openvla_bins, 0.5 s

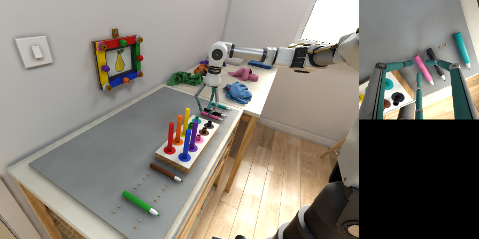R 140 -50 965, -9 83 55, 100 7 6, 39, tips 0 -26 199, 23 13 199, -23 13 199. Base. Camera 529, 9 -83 -56

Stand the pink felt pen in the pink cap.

128 131 130 128 128 128 56 128 128 128 128 128 128 128 128 128 128 128 128
